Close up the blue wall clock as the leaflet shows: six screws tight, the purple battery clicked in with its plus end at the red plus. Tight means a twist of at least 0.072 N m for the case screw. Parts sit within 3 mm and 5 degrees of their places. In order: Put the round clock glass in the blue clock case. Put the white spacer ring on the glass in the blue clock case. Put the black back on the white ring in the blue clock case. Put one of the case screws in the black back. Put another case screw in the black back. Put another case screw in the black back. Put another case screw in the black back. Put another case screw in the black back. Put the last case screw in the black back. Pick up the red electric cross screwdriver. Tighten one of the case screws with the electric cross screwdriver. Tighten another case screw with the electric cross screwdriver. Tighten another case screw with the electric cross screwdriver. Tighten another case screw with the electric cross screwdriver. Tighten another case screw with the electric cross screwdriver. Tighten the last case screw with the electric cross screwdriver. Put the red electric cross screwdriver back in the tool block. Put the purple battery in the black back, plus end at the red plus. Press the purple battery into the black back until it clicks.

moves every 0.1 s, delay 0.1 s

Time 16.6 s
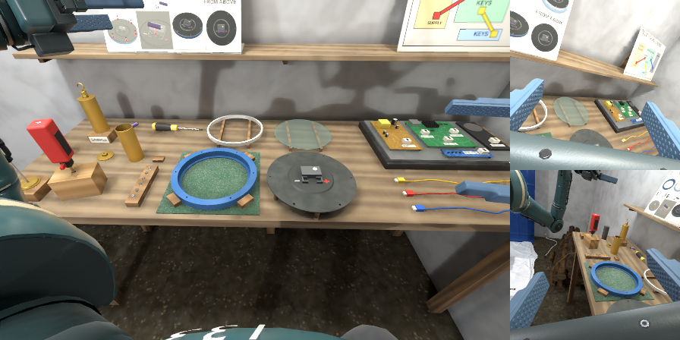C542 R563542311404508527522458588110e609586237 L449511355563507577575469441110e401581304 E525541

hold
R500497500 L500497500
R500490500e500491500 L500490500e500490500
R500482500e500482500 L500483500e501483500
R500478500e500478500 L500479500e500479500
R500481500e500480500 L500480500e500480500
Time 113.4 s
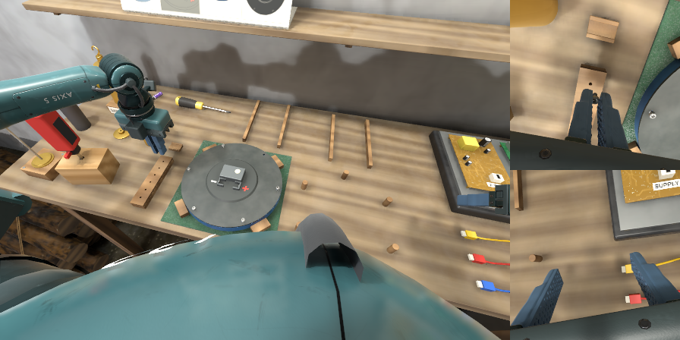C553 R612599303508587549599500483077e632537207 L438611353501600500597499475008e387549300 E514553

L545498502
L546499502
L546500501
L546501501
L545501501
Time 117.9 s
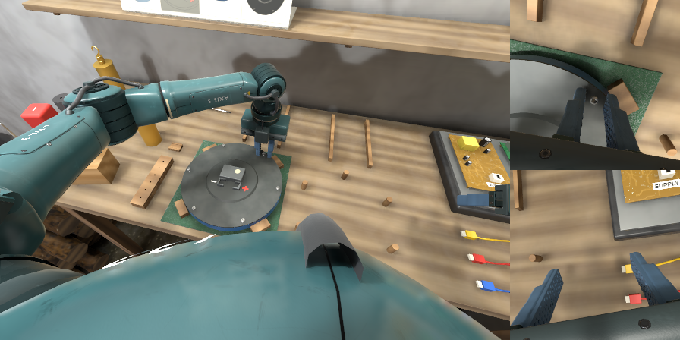C554 R612599303508587549599500483077e632537207 L506621356500600500597500475022e438561324 E514553

L492477499500503500504
L479476497500507500500
L468476497500511500506
L460478496499513500500
L457480495499514500505
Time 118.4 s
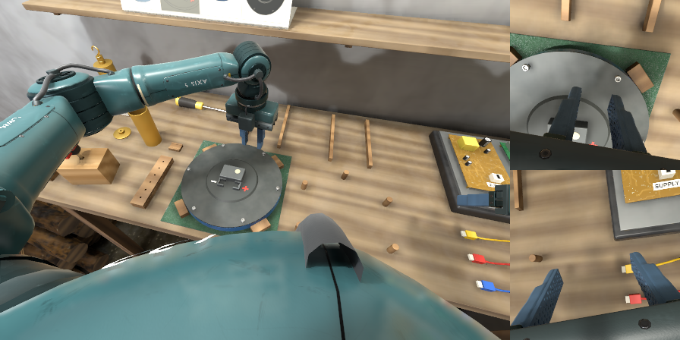C553 R612599303508587549599500483077e632537207 L494608355501600500592499461032e425555323 E514553

L456481495500515501500
L456481495500515501505
L456481495499515500500
L457481495499515500505
L457481496500515500500
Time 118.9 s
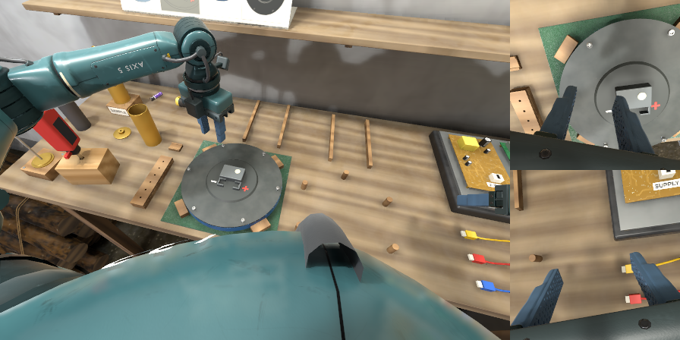C553 R612599303508587549599500483077e632537207 L470598352501600500577500437047e404549316 E514553

L456481495500515500506
L456481495499515501500
L456480496499515501505
L457480496499515500500
L457481495500515500505
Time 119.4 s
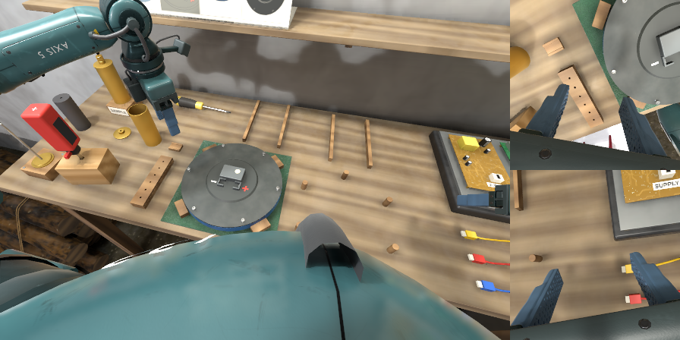C554 R612599303508587549599500483077e632537207 L446587350500600500557500418058e388543303 E514553

L456481495500515500500
L456480495500515500505
L456481496500515501500
L455482496499515501500
L456483497499515500500
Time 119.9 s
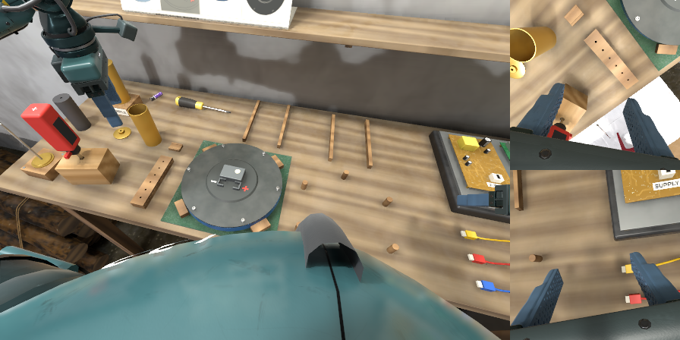C553 R612599303508587549599500483077e632537207 L421576347500600500531500405068e377538289 E514553

L455484497500515500500
L454486497500516500500
L455487498500516500505
L457488499500515500500
L464491499500512501500
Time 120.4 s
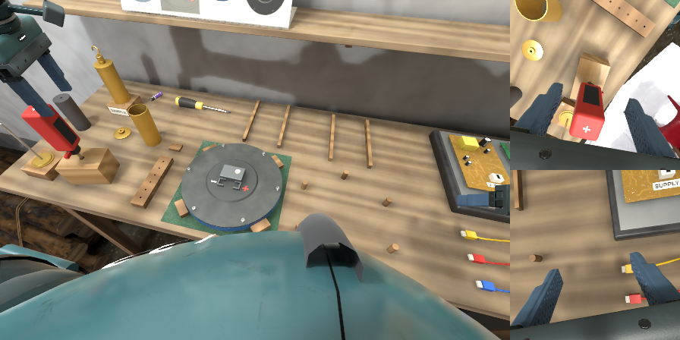C553 R612599303508587549599500483077e632537207 L397569346501600500503500400073e372536278 E514553

L473493499500509501497
L484496499500506501500
L493498500
hold
hold
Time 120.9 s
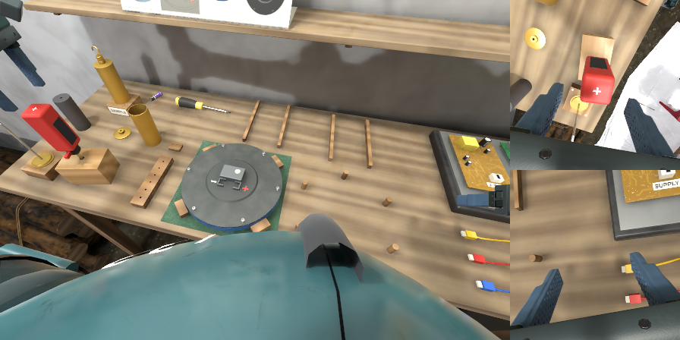C553 R612599303508587549599500483077e632537207 L389566345500600500493500400070e372535276 E514553

hold
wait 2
L500509499500496499500
L500519498500493499500
L499529498500494500500
L499534499500497500500
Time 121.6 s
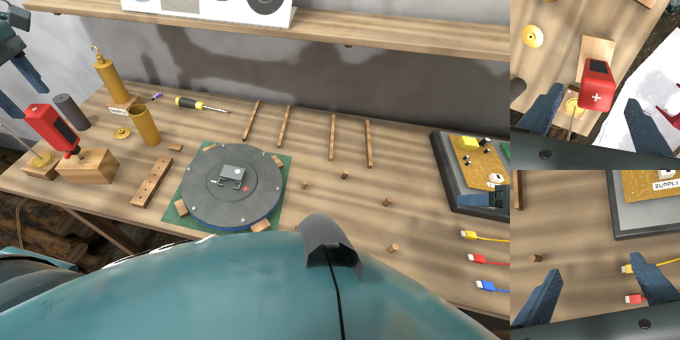C553 R612599303508587549599500483077e632537207 L389574345500600500500500400070e371535274 E514553

L500536499
L500534499
L500527500
L500519500
L500510500
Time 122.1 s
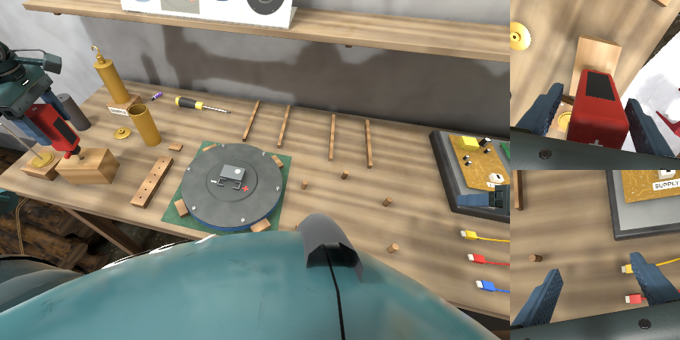C554 R612599303508587549599500483077e632537207 L389590345500600500501500400070e370536272 E514553

hold
hold
L500499500500500500460
L500499500500500500460
L500500500500500500460
L500500500500500500460
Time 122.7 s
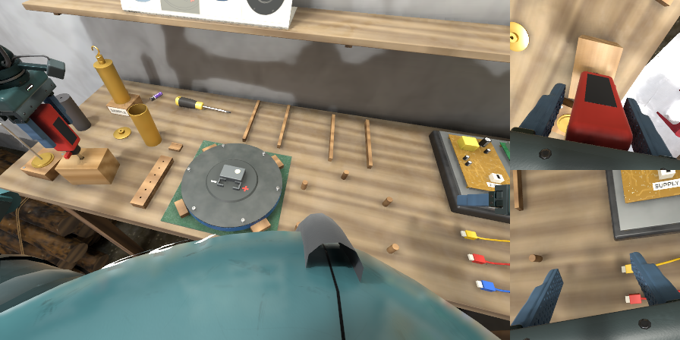C553 R612599303508587549599500483077e632537207 L389591345500600500501500400056e370536272 E514553

L500500500500500500460
L500500500500500500460
L500500499500500500490
L500500499500500500490
L500500500499500500490
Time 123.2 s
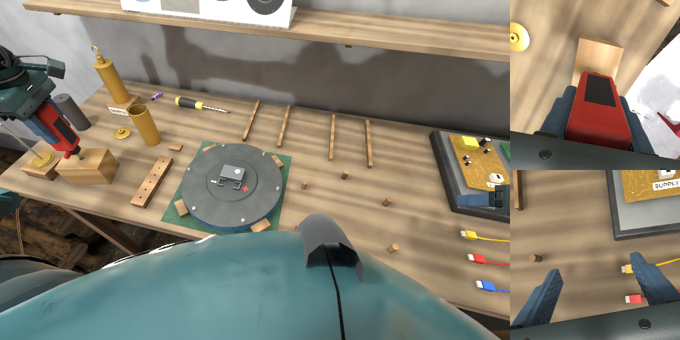C554 R612599303508587549599500483077e632537207 L389591345500600501501501400042e370536272 E514553

hold
hold
hold
hold
L500490499
L500478499
